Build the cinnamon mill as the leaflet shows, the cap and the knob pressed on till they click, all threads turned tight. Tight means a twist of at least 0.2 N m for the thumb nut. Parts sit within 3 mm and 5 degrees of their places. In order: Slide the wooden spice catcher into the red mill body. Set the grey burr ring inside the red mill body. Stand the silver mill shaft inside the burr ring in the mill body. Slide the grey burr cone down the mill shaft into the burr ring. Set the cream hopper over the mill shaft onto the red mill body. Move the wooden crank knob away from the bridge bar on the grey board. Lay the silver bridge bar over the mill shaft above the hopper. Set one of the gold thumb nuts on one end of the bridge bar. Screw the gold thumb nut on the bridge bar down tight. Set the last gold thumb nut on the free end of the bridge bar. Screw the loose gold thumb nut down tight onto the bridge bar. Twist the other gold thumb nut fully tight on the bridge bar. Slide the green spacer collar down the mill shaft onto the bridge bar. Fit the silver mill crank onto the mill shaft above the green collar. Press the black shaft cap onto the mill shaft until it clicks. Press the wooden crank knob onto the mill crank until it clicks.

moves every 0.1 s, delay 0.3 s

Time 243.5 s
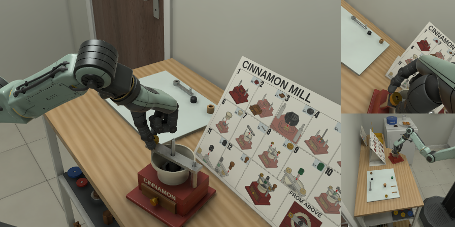C534 R488632421500600500581500558000t503543648i538570649m508554583r486550575e394612429

Rt511507498i494494497
Rt512507498i493494497
Rt513508497i493493497
Rt512510497i493492497
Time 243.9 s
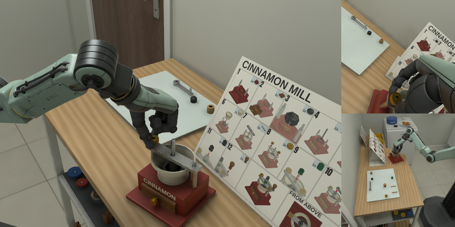C534 R488632421500600500581500558002t506541649i533571650m508554583r486550575e394612429

Rt511511496i495490497
Rt509512496
Rt503499500i498501500
Rt501496500i499504500
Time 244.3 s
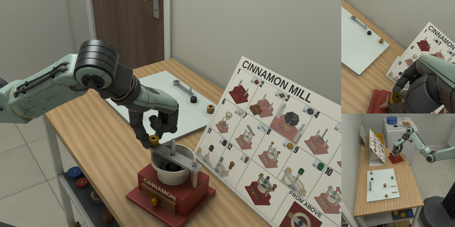C534 R488632421500600500581500558009t516537649i525576650m508554583r486550575e394612429

Rt500495500i499505500
Rt495497499i504503499
Rt488501500i512499500
Rt483507500i516494500
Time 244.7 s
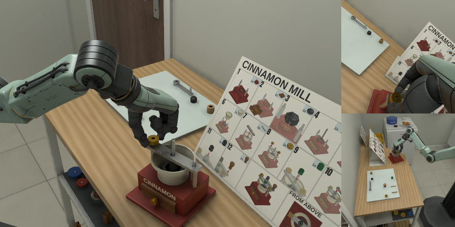C534 R488632421500600500581500558012t521535649i520579650m508554583r486550575e394612429

Rt485509500i514491500
Rt494510499i506491499
Rt503510499i498490498
Rt509511499i494489497
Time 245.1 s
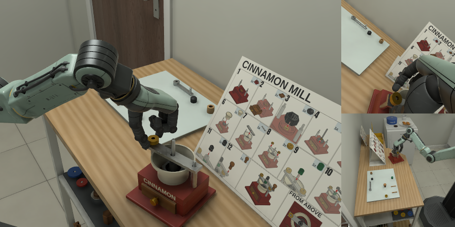C534 R488632421500600500581500558013t509535649i532579650m508554583r486550575e394612429

Rt510507500i494492498
Rt510506500
Rt510506499i495494498
Rt511507498i494494497
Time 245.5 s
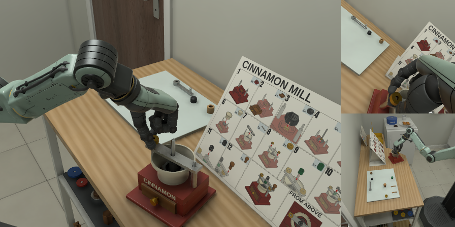C534 R487632421500600500581500558000t504544648i536569649m508554583r486550575e394612429

Rt512507498i493495497
Rt513508497i493494497
Rt512509497i493492497
Rt511510497i494491497
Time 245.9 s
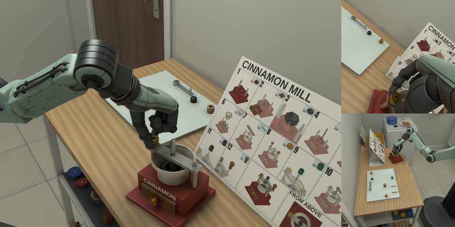C534 R488632421500600500581500558002t507541649i533571650m508554583r486550575e394612429

Rt510511496
Rt505500499i498501500
Rt503497500i499503500
Rt501496500i499505500
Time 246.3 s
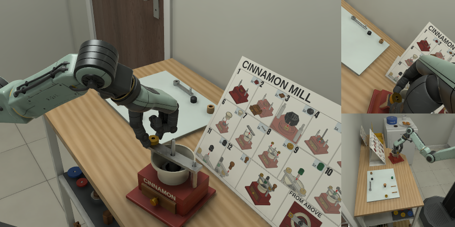C534 R488632421500600500581500558009t517537649i523576650m508554583r486550575e394612429

Rt497496500i501503500
Rt490499500i508500500
Rt484505500i515495500
Rt484509500i516492500
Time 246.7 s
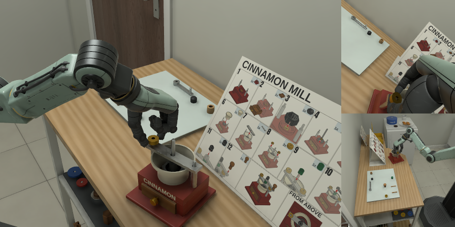C534 R488632421500600500581500558013t521535648i521579650m508554583r486550575e394612429

Rt490509499i509492499
Rt500510499i501491498
Rt507511499i495489497
Rt509511499i493489497
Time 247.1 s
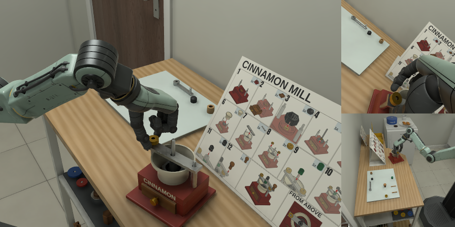C534 R488632421500600500581500558012t508535649i533578650m508554583r486550575e394612429

Rt510506500i495494499
Ri495494498
Rt511506499i495494498
Rt512506498i494494497
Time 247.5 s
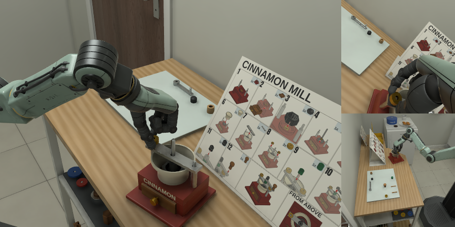C534 R487632421500600500581500558000t504544648i536569649m508554583r486550575e394612429

R500501500t513507497i493494497
Rt513508497i493493497
Rt512510497i493492497
Rt511511497
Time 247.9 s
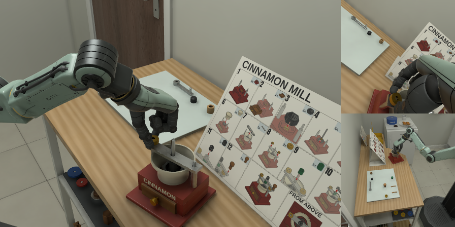C534 R488632421500600500581500558004t508540649i532572650m508554583r486550575e394612429

hold
Rt504499499i499502500
Rt502495499i499505500
Rt500496500
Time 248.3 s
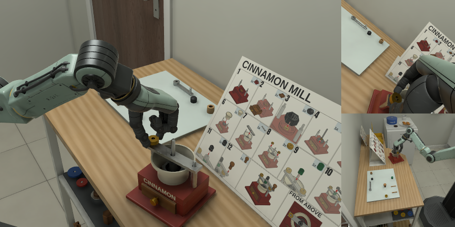C534 R488632421500600500581500558009t518537649i522577650m508554583r486550575e394612429

Rt493498500i505502500
Rt486502500i513497500
Rt483507500i516493500
Rt487509500i512491500
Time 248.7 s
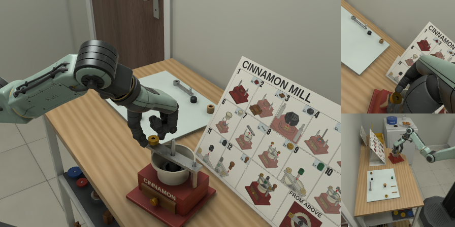C534 R488633421500600500581500558015t521533648i520581650m508554583r486550575e394612429

Rt496510500i504491499
Rt505511499i497490498
Rt509511499i493489497
Rt510507500i495493498
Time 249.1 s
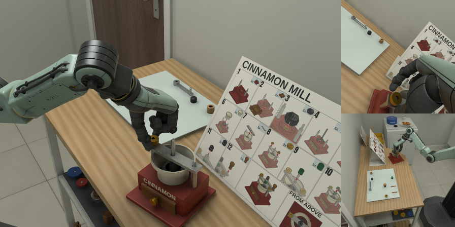C534 R488633421500600500581500558007t503538649i538575650m508554583r486550575e394612429

hold
Rt510506499i495494498
Rt512506498i494494497
Rt513506497i493494496
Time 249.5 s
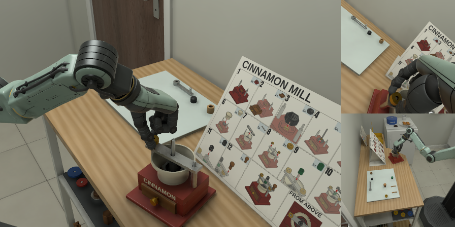C534 R488632421500600500581500558000t504544649i535569650m508554583r486550575e394612429

Rt513508497i493493497
Rt513509497i493492497
Rt512510497i494491497
hold
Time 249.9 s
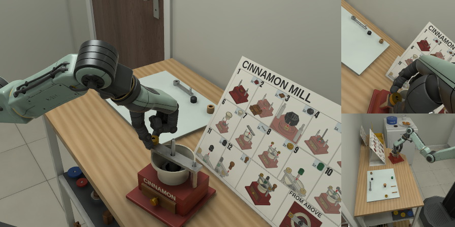C534 R488632421500600500581500558004t508540649i532573650m508554583r486550575e394612429

Rt504500500i497501500
Rt502497499i499504500
Rt501496499i499504500
Rt497497499i503503499
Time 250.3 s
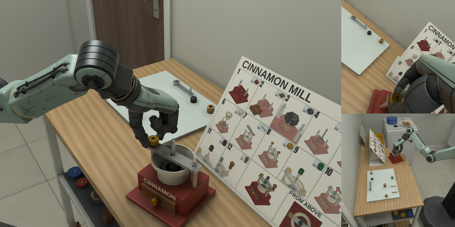C534 R488633421500600500581500558010t519536649i521577650m508554583r486550575e394612429

Rt489500500i510499500
Rt483505500i515495500
Rt484509500i515491500
Rt492509500i508492499
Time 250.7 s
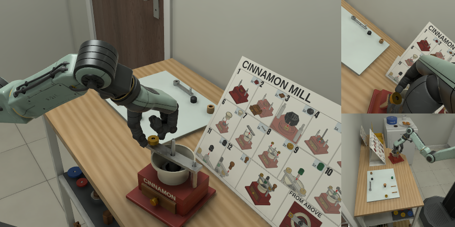C534 R488632421500600500581500558016t520533648i521581650m508554583r486550575e394612429

Rt501510500i499491499
Rt508511499i494489498
Rt509510499i494489498
Rt510506500i496494498
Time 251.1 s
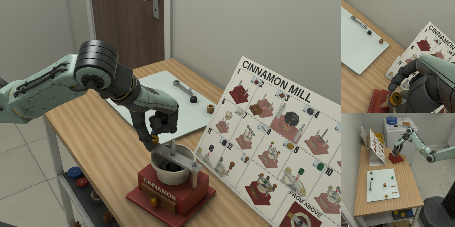C534 R488632421500600500581500558004t502540648i539573650m508554583r486550575e394612429

Rt510505499i495494497
Rt511505499i494495497
Rt512506498i493494497
Rt513507498i493494497
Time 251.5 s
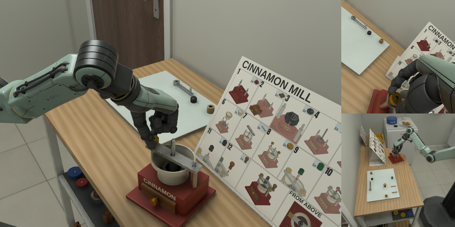C534 R488632421500600500581500558000t504544648i536569650m508554583r486550575e394612429

Rt513508497i493492497
Rt513510497i494491497
Rt511511496i496490497
hold
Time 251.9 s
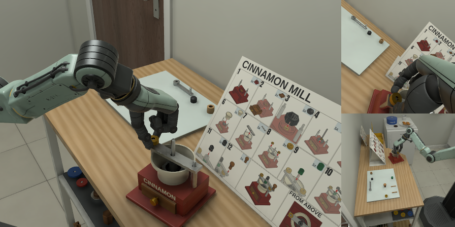C534 R488632421500600500581500558005t509540649i530574650m508554583r486550575e394612429

Rt502498500i498502500
Rt501495500i499505500
Rt499496500i501504500
Rt492498500i507502500
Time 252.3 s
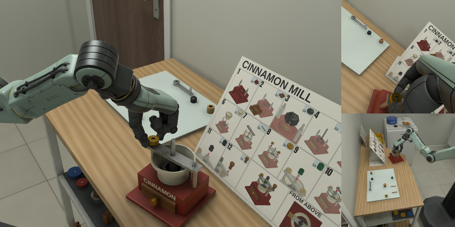C534 R488633421500600500581500558010t520537649i521577650m508554583r486550575e394612429

Rt485504500i514497500
Rt483508500i516492500
Rt489510499i511491499
Rt498510499i502491498
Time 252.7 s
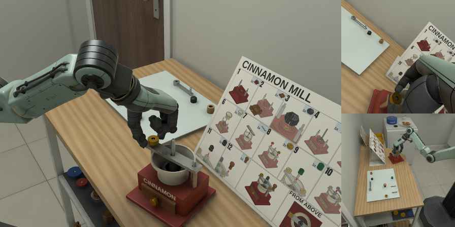C534 R488632421500600500581500558016t518532649i523581650m508554583r486550575e394612429

Rt506511499i495490498
Rt509511499i493489497
Rt510507500i495493499
Rt510506499i496494498
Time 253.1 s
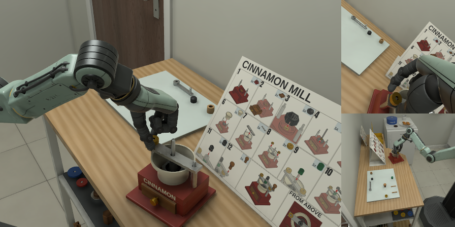C534 R488632421500600500581500558001t502542648i539572649m508554583r486550575e394612429

Rt511506499i495494498
Rt511507498i494494497
Rt512507497i493494496
Rt513508497i493493497
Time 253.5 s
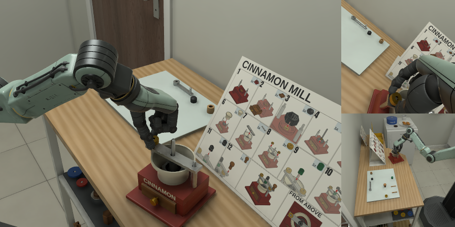C534 R487632421500600500581500558000t505542649i535570650m508554583r486550575e394612429

Rt513510497i493492497
Rt511511497i494491497
Rt509512496
Rt503499499i498501500
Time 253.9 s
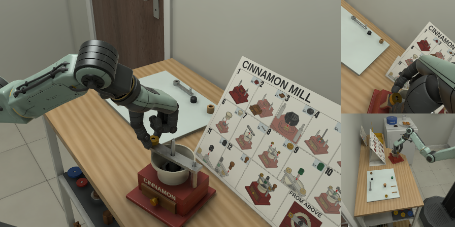C534 R488633421500600500581500558007t512538648i528575650m508554583r486550575e394612429

Rt501496499i499504500
Rt500495500i499505500
Rt495497500i504503500
Rt488501500i512499500
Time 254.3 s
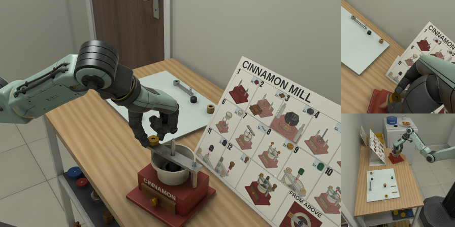C534 R488633421500600500581500558010t521536648i521577650m508554583r486550575e394612429

Rt483507500i516493500
Rt485509500i514491500
Rt494509500i506491499
Rt504510499i498490498
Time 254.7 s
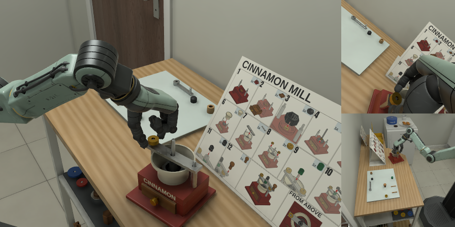C534 R488632421500600500581500558016t515533648i526581650m508554583r486550575e394612429

Rt509512499i493489497
Rt510507500
R500500501t510506500i496494498
Rt510506499i495494498
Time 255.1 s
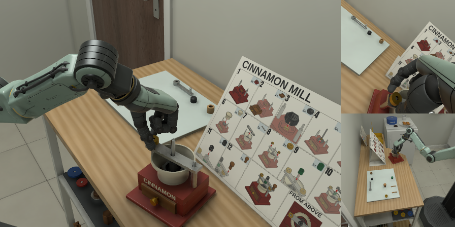C534 R488632421500600500581500558000t503543648i538570649m508554583r486550575e394612429

Rt511506498i494495497
Rt512507498i493495497
Rt513508497i493494497
Rt513509497i494493497
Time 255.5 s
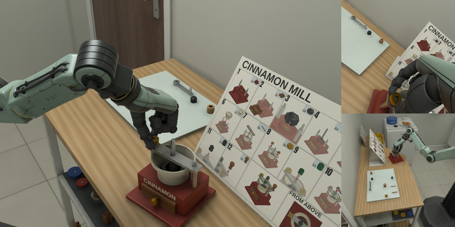C534 R488632421500600500581500558001t506542649i534570650m508554583r486550575e394612429

Rt512510496i494491497
Rt510511496
Rt505500500i497501500
Rt503497500i499503500
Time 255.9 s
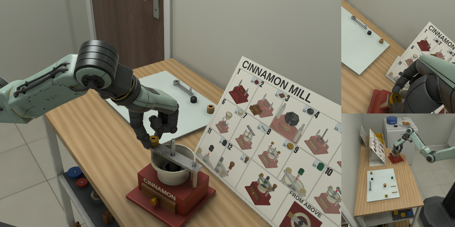C534 R488633421500600500581500558008t514538649i526576650m508554583r486550575e394612429

Rt502496500i499505500
Rt498497500i502503500
Rt490499500i508501500
Rt484504500i515496500
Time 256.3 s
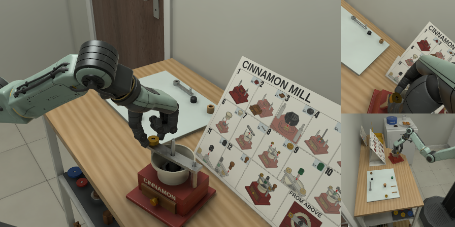C534 R488633421500600500581500558012t521535648i521579650m508554583r486550575e394612429

Rt483509500i515492500
Rt490510500i509491500
Rt500510500i501491499
Rt507511499i495489498
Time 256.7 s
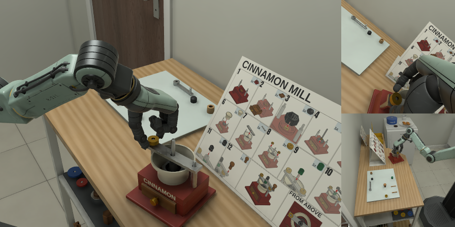C534 R488633421500600500581500558015t511533648i530580650m508554583r486550575e394613429

Rt510511498i494489497
Rt510506499i495494498
Rt510506499
Rt511506499i494495497
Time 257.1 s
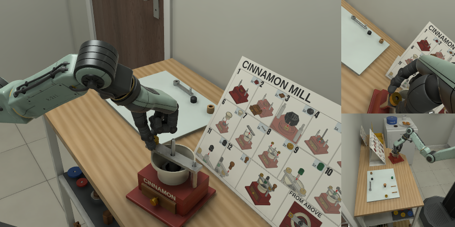C534 R488633421500600500581500558000t503544649i537569649m508554583r486550575e394612429

Rt512507498i494495497
Rt513507498i493494497
Rt513508497i493493497
Rt512510497i493492497
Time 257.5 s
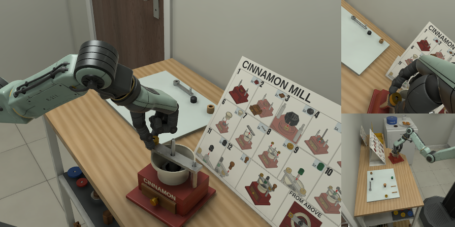C534 R488633421500600500581500558001t506542648i534570650m508554583r486550575e394612429

Rt511511496
Rt509512496
Rt504499499i499502500
Rt502496500i499505500
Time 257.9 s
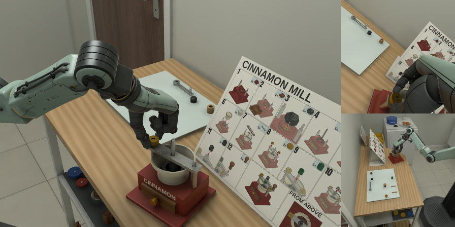C534 R488633421500600500581500558008t514537649i525576650m508554583r486550575e394612429

Rt500496500
Rt493498500i505502500
Rt486502500i512498500
Rt483507500i516493500
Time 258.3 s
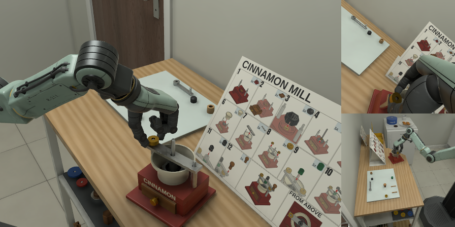C534 R488633421500600500581500558013t521535648i521579650m508554583r486550575e394612429

Rt487509500i512491500
Rt496509500i504491499
Rt505511499i497490498
Rt509511499i494489497
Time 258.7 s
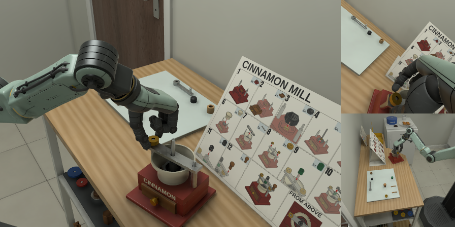C534 R488633421500600500581500558012t507535648i533579650m508554583r486550575e394612429

R500500500t510507499i495493498
Rt510506499
Rt511506499i495494498
Rt511506498i494495497
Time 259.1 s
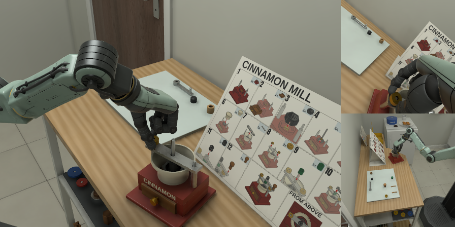C534 R488633421500600500581500558000t504544648i536569649m508554583r486550575e394612429

Rt512507498i493495497
Rt513508497i493493497
Rt512509497i493492497
Rt512510497i494491497
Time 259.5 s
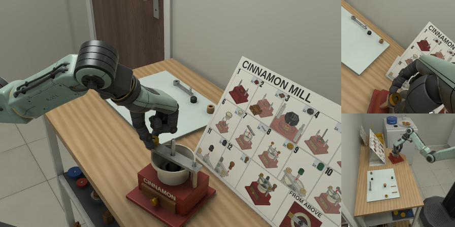C534 R488633421500600500581500558002t507541649i533571650m508554583r486550575e394612429

hold
Rt505500500i498501500
Rt502497499i499504500
Rt501496499i499504500
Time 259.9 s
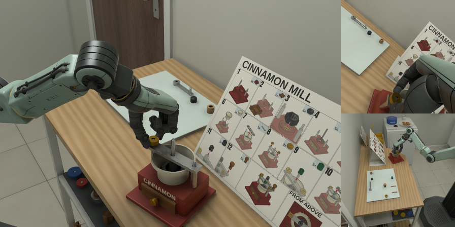C534 R488633421500600500581500558009t517537649i523576650m508554583r486550575e394612429

Rt496497500i503503500
Rt489500500i510500500
Rt483505500i515495500
Rt484509500i515491500
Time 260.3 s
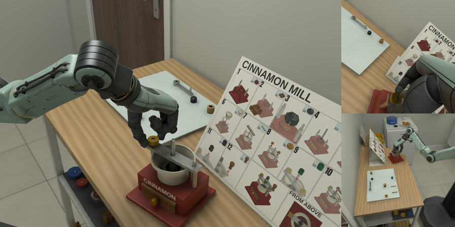C534 R488633421500600500581500558014t521534648i520580650m508554583r486550575e394612429

Rt492509500i507491499
Rt502510499i499490498
Rt508511499i494489497
Rt509510499i494490498
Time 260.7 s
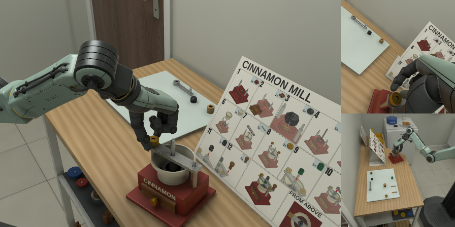C534 R488633421500600500581500558009t504537648i536577650m508554583r486550575e394612429

Rt510506500i496494499
Ri496494498
Rt512506499i495495497
Rt512506498i493494497
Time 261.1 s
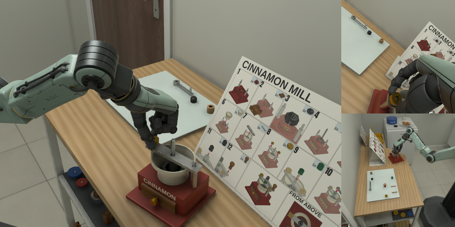C534 R488633421500600500581500558000t504544648i536569649m508554583r486550575e394612429

Rt513507497i492494497
Rt513508497i493492497
Rt513510496i494491496
Rt511511497i496490497
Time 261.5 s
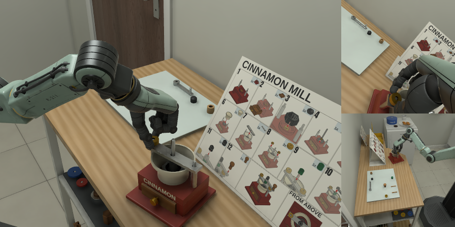C534 R488633421500600500581500558003t507541649i533572650m508554583r486550575e394612429

Rt509512496
Rt503498500i499502500
Rt501495500i500505500
R499500501t498496500
